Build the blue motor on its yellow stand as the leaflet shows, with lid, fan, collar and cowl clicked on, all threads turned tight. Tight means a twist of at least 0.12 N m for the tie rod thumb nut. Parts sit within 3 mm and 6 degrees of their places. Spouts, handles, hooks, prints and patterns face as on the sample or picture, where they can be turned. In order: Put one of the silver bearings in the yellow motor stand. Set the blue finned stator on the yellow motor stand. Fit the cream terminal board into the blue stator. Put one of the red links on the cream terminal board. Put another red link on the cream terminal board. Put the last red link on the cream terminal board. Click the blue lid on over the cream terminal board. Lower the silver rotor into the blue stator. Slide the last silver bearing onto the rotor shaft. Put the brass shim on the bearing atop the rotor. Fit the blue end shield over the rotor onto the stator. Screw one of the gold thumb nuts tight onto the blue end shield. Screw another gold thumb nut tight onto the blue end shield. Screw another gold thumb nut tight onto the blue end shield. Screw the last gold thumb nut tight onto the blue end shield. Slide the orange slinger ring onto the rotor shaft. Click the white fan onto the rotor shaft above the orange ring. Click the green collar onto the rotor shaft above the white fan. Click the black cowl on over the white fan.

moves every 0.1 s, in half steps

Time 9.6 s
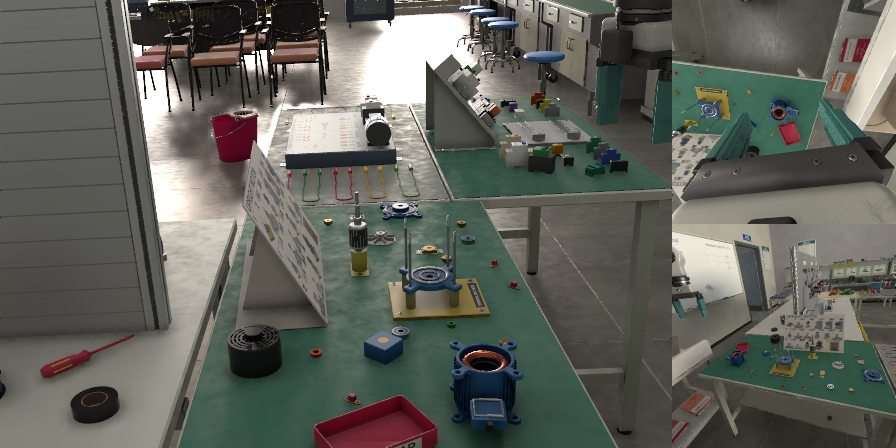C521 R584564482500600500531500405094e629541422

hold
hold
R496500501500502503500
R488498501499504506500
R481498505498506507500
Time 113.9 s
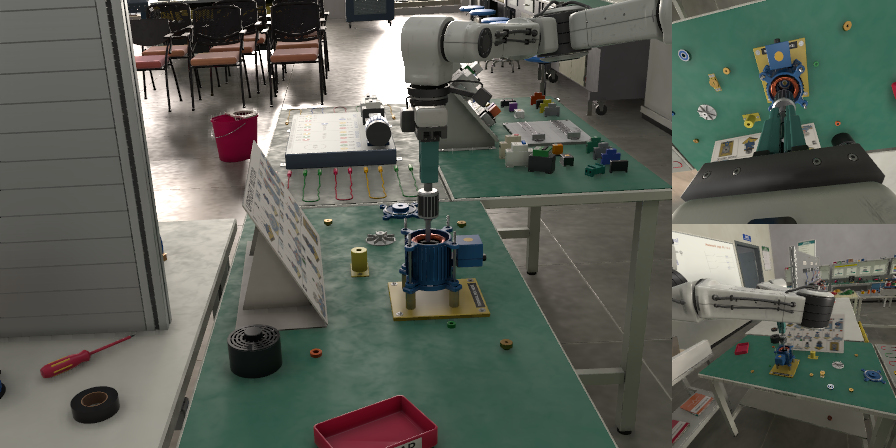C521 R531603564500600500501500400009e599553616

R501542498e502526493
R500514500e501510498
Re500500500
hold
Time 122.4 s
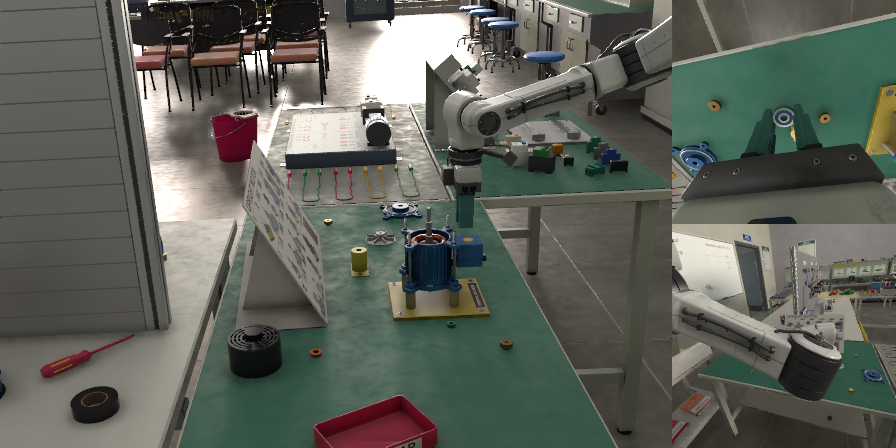C521 R555645619500600501501501400028e638566620

R465426414
R462428413
R462430413e452476506
R462430413e447474505
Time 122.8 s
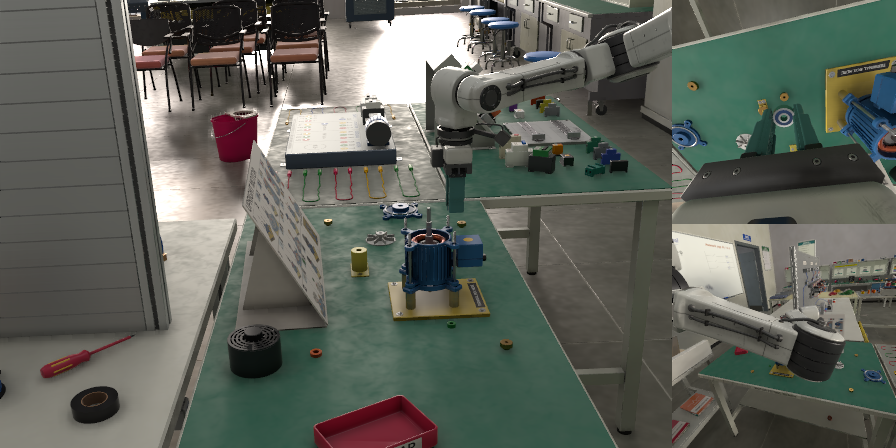C521 R547630601500600501501501400028e631562621

R464432411e440478501
R461434409e434482496
R461436409e427480492
R461442407498500501500e421482485
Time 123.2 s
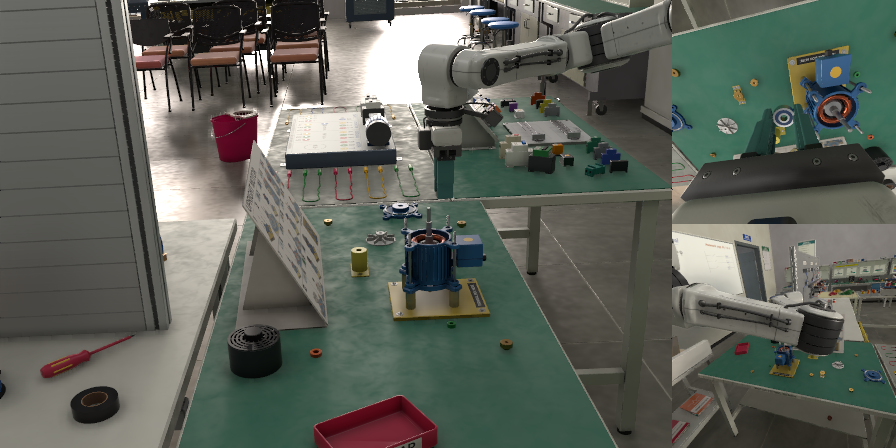C521 R539616583500600501501501400028e617557620

R460454403e420484482
R462482413
R469506428
R484510459
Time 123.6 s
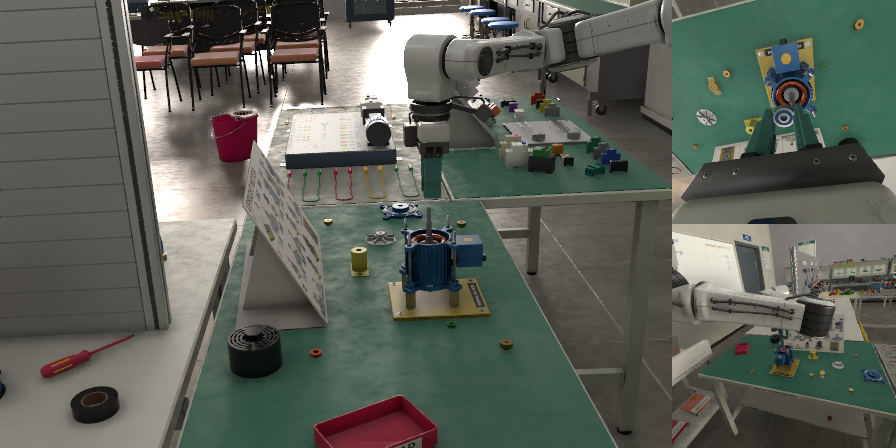C521 R532611567500600500501500400028e601556616

R494504485
hold
hold
hold
R501510502
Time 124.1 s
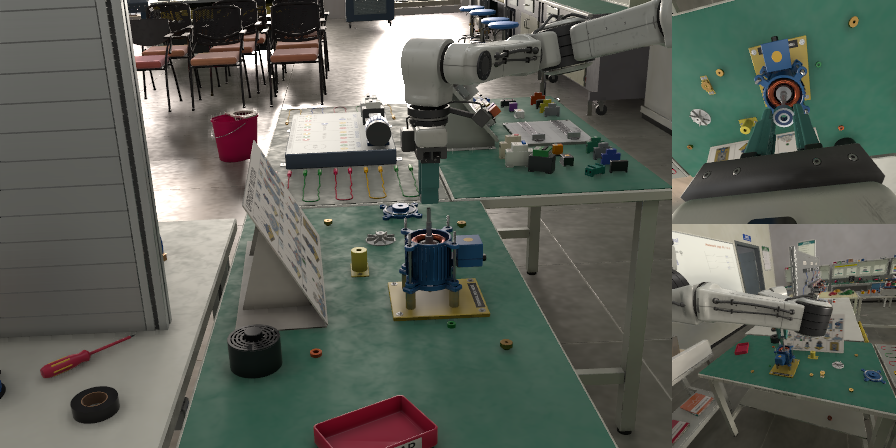C521 R531612563500600500501500400028e600557615

R501522502
R500526500
R500520500
hold
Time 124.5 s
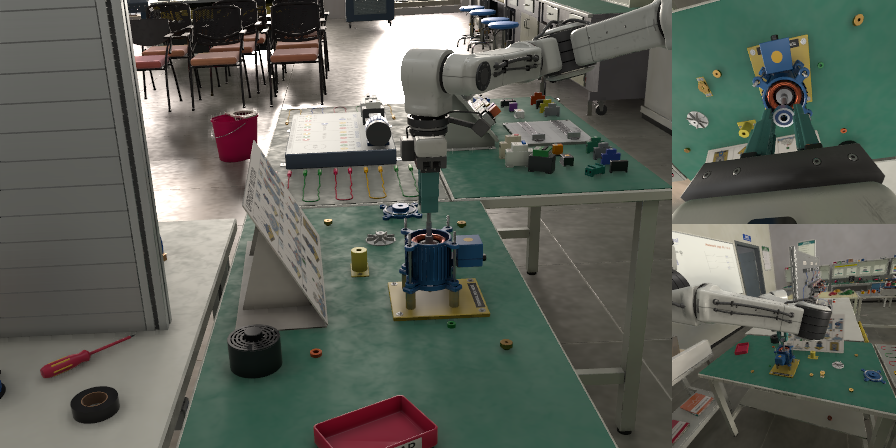C521 R531616563500600500501500400028e601560614

R502502499
hold
hold
R500500500
R500510500
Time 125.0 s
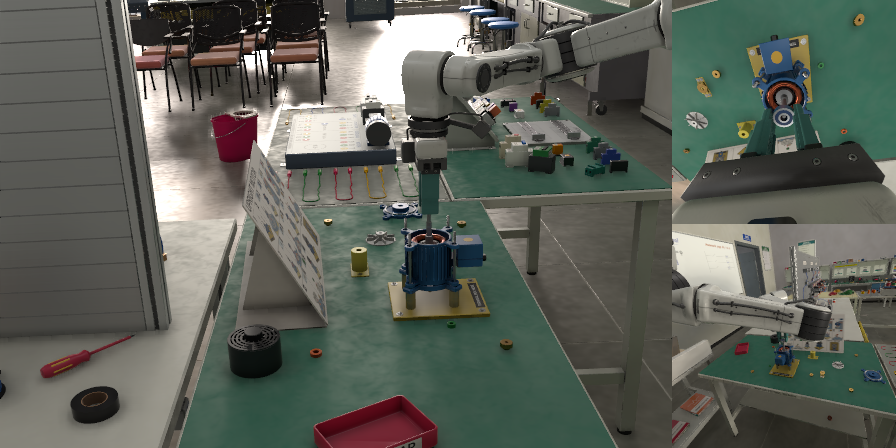C521 R531617563499600500501500400028e601560614

R500528500
R500540500
R500542500
R500534500e501512496
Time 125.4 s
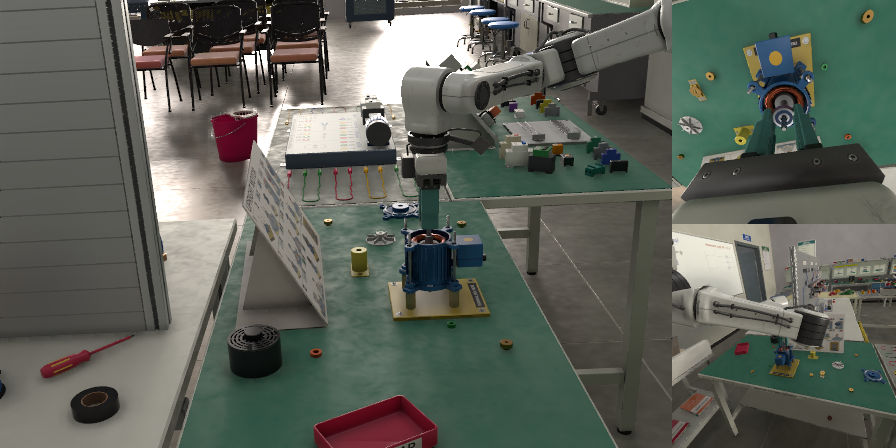C521 R531623563500600500501500400028e601564613

R500526500
R502522499
R502530499
R502532499
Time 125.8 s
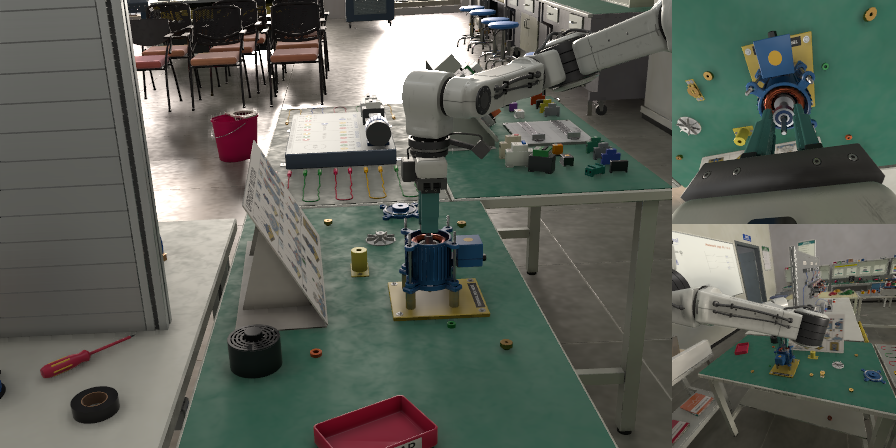C521 R531625563499600500501500400028e602564613

R502532499
hold
hold
R502532499
R502538499
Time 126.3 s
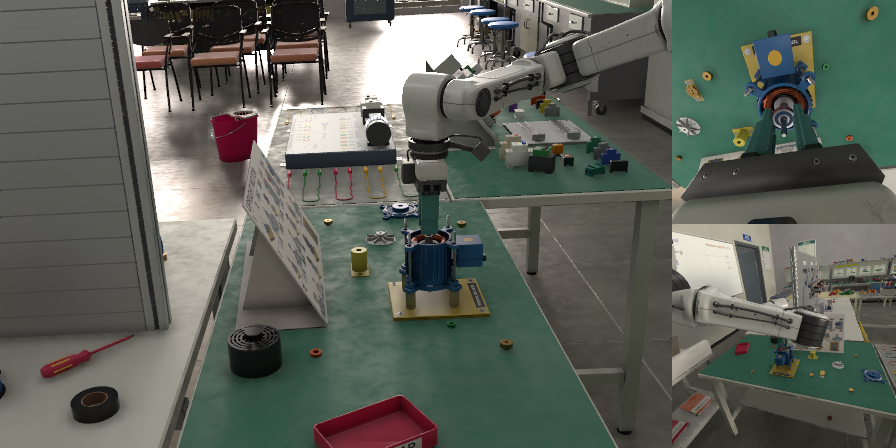C521 R531626563499600500501500400028e602565613

R502540499
R502538499
hold
hold
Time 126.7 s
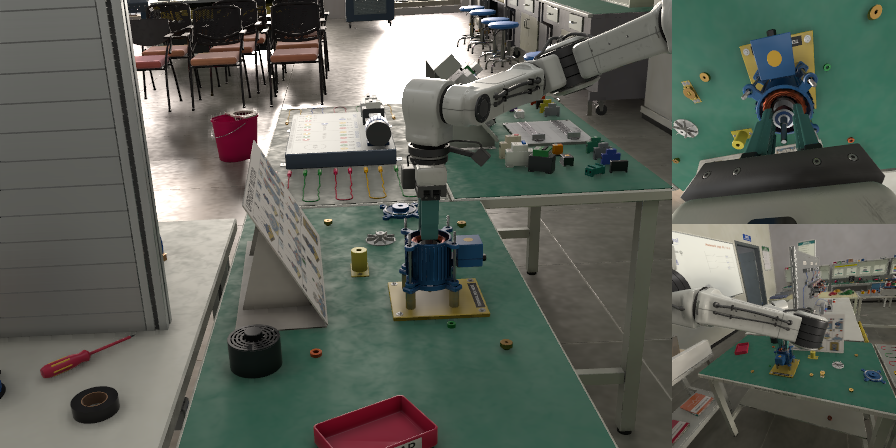C521 R531628563499600500501500400028e602566612

R502528501
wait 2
R502530499
R502532499
hold
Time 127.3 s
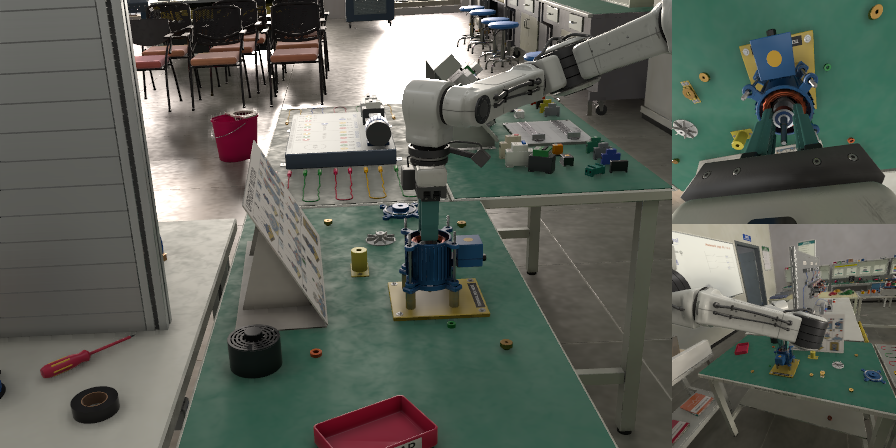C521 R531629563499600500501500400028e602566612

hold
R502520499
R502512499
R502506499
R502500499499500498510
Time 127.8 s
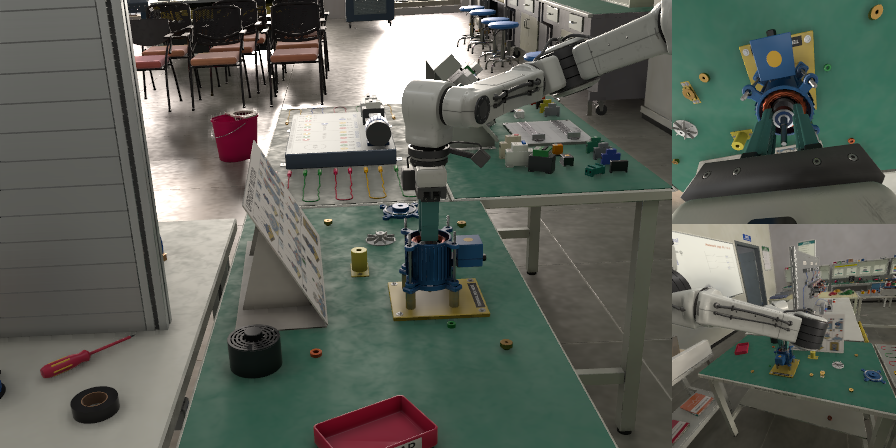C521 R531629563499600500501500400028e602566612

hold
hold
R500498500
hold
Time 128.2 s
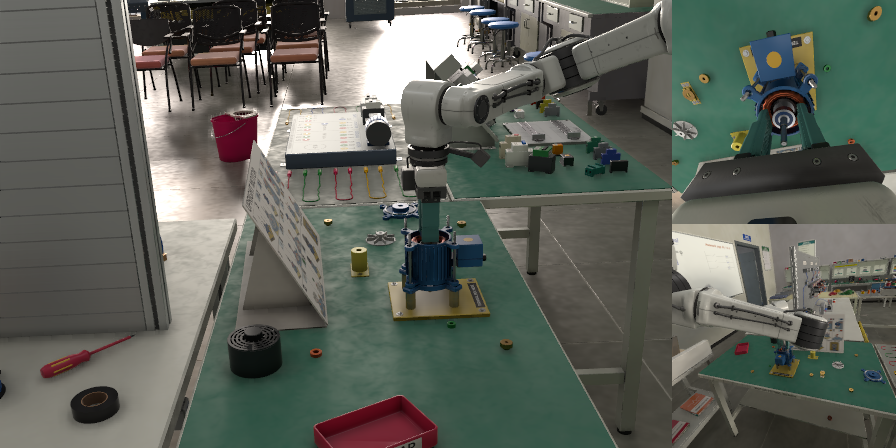C521 R531629563500600500501500400038e602566612

hold
R500498500
R500486500
R502472499
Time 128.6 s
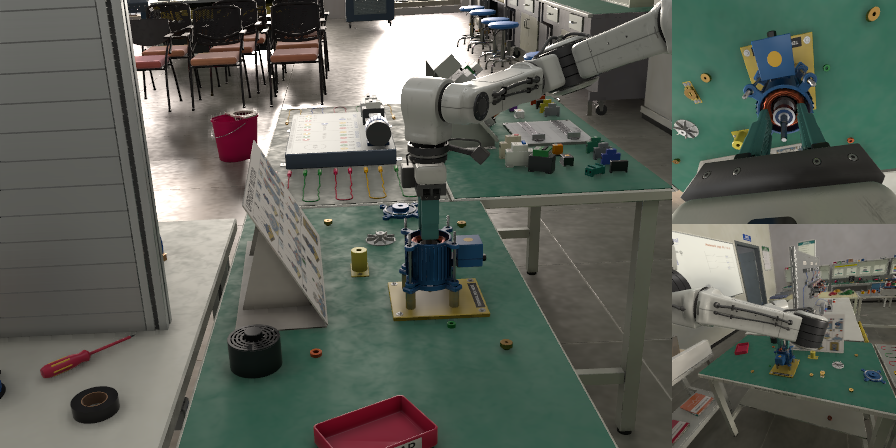C521 R531627563500600500501500400038e602566612

R502470499
R501478502
R500484500
R500488500
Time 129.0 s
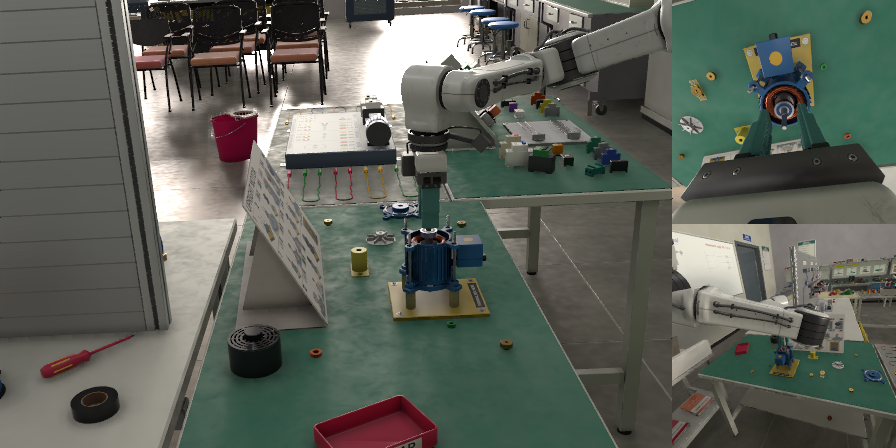C521 R531622563500600500501500400038e601563613

hold
R500498500
R500500500502500499475
Re496492501
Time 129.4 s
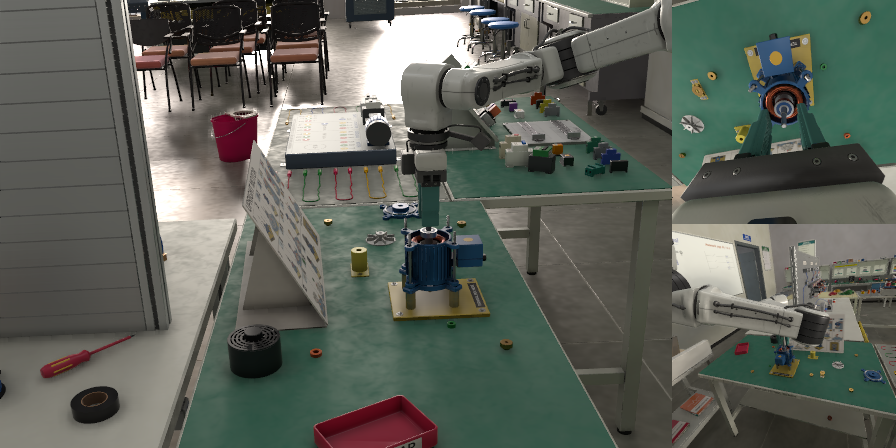C521 R531622563500600500501500400038e601563613

hold
hold
hold
hold
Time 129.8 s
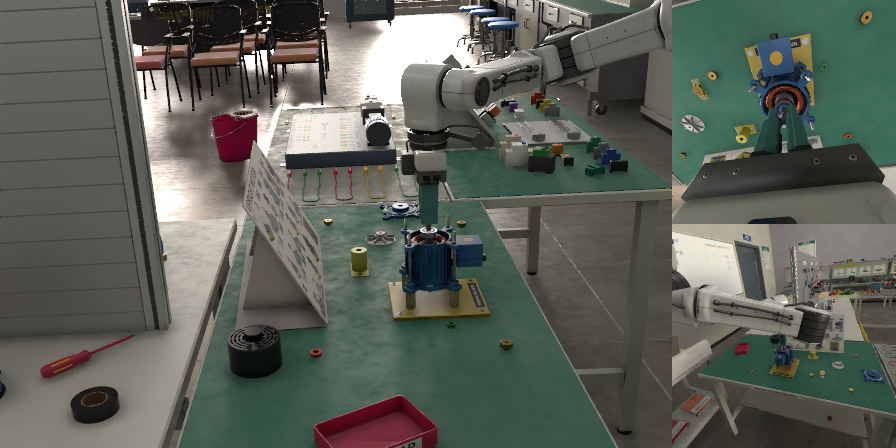C521 R531622563500600501501501400013e601562613

hold
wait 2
R500506500
R500514500
R502520499
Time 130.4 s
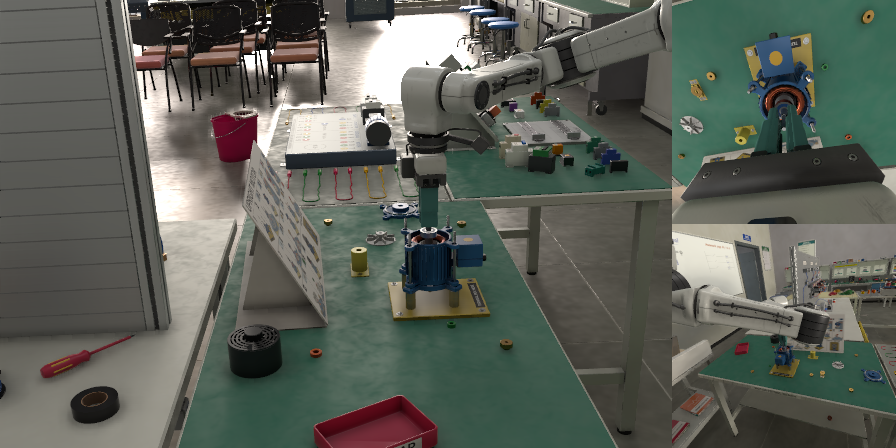C521 R531623563500600501501501400013e601563613

R502520499
R500518500
R500518500
R500522500
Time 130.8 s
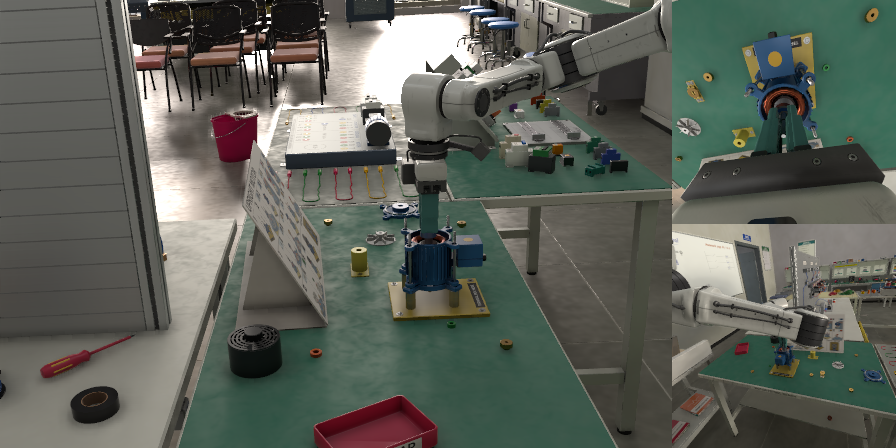C521 R531626563500600501501501400013e601565612

R500528500
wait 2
R502492499
R501454504499500498534e496472509
R501416518e504450520
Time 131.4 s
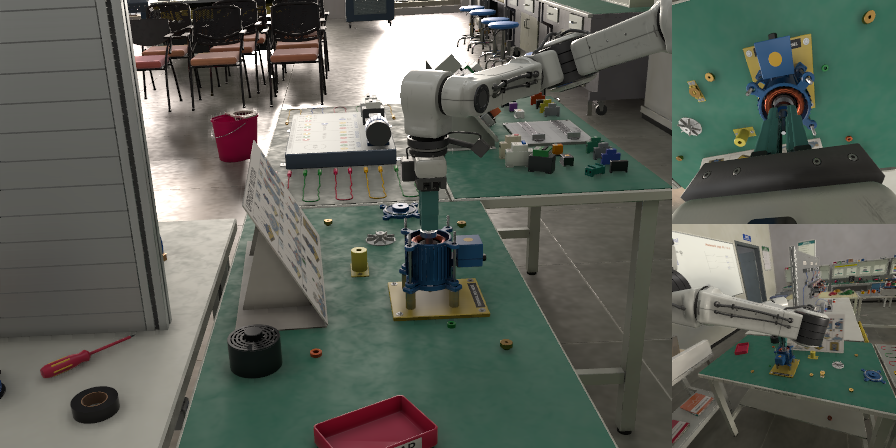C521 R531623563501600500501500400013e601563613

R504408536e516442527
R509452568
R512500592
R511544597
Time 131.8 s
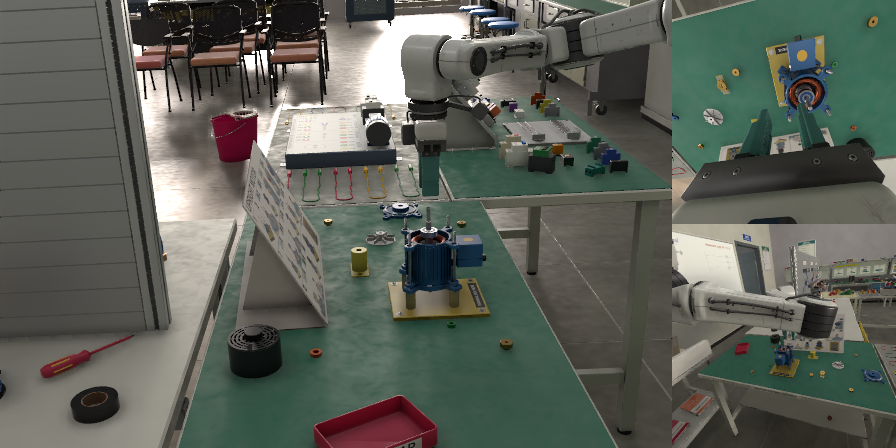C521 R532612574500600500501500400038e607556618

R509568589
R509580583e542530502
R511580582e535526500
R511580580e530526497
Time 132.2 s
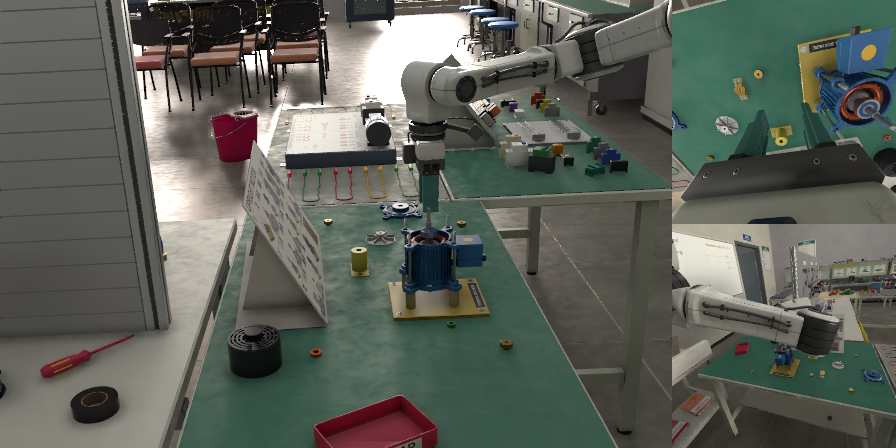C521 R534628594501600500501500400047e616561619

R509580581501502502500e524526495
R509582581
R510578578
R509570568
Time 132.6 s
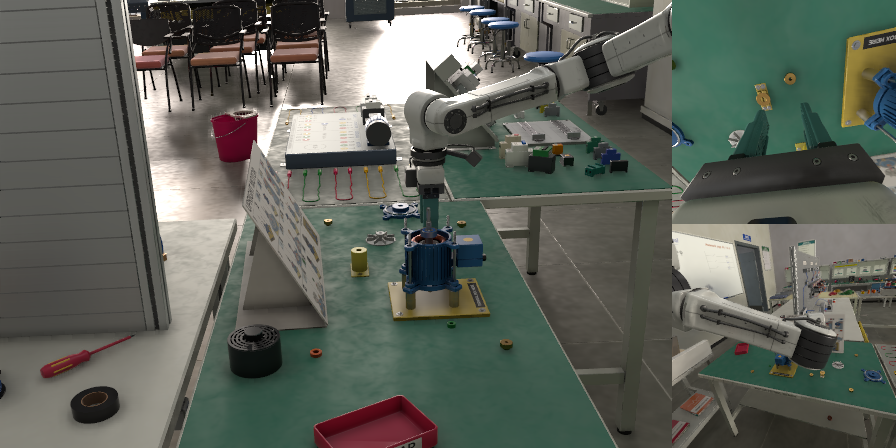C521 R536645610500600500500500400047e620567617

R506556557
R504532534
hold
hold
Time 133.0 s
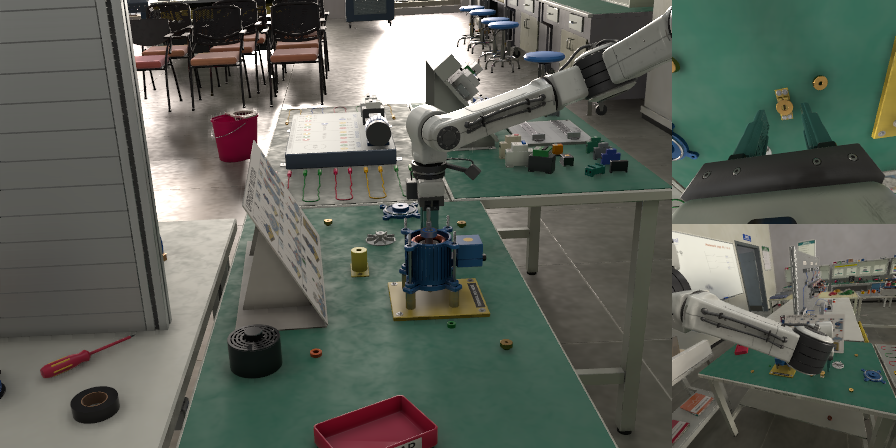C521 R537652618500600500500500400047e620570616

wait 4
R499500498
hold
hold
hold
R500514500
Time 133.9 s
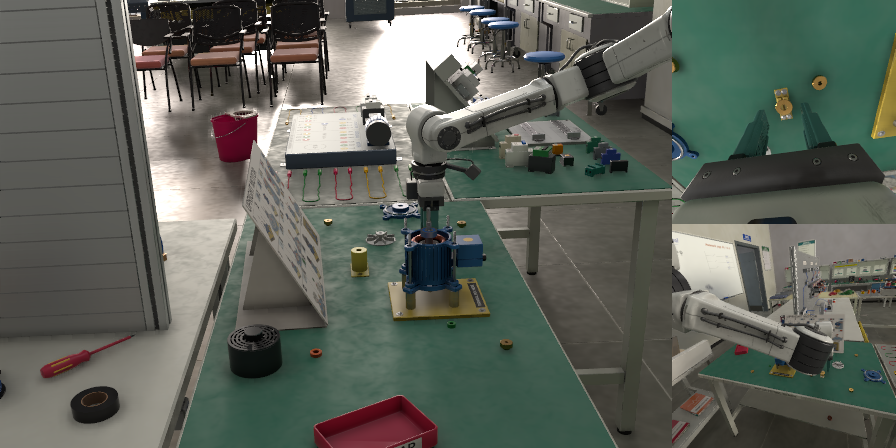C521 R537652618500600500500500400047e620570616

R500528500
R499534498e492510494
R500528500
R501514502
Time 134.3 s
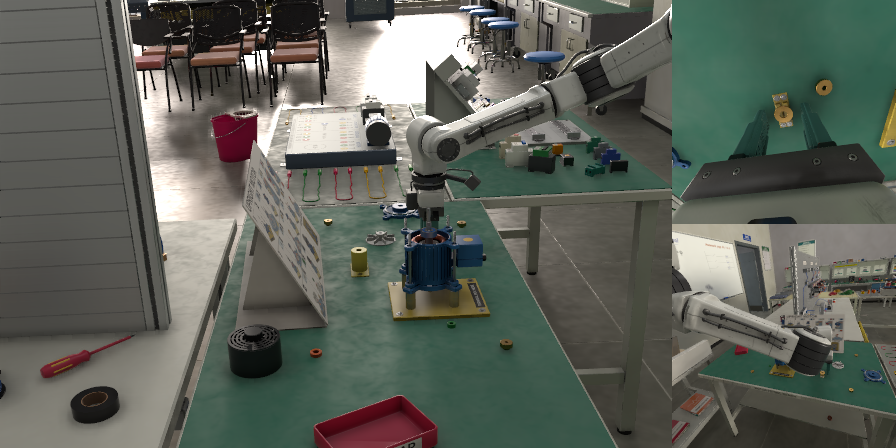C521 R537658618500600500500500400047e619572615

hold
R500500500
R500500500500498500460
R502500499500498500460
R502498499500500500460
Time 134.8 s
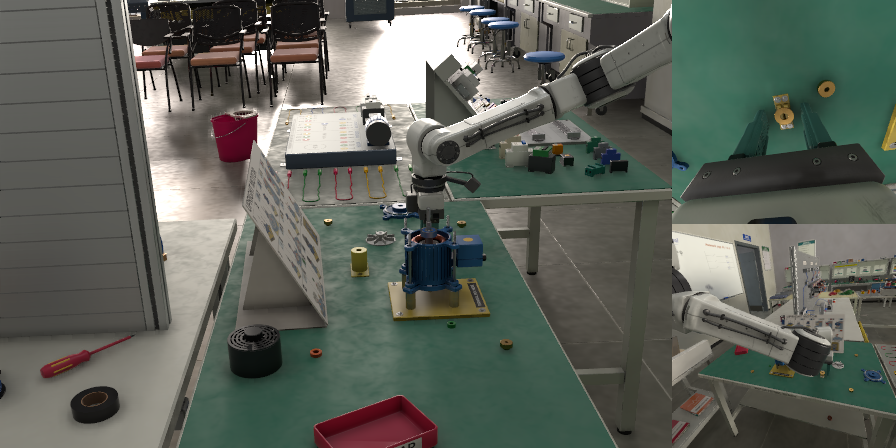C521 R537659618500600500501500400044e619573615

R500498500500500500460
R500500500500500500465
R500500500
hold
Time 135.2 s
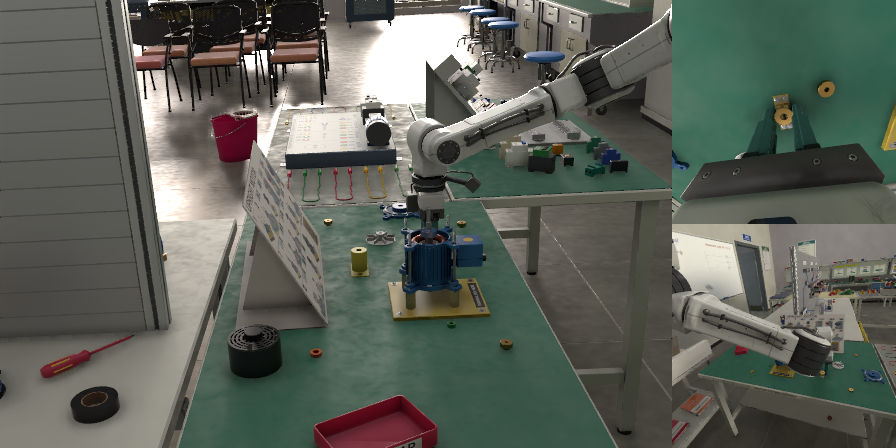C521 R537659618500600500501500400025e619573615

hold
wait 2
R498466486
R495430468
R493412448
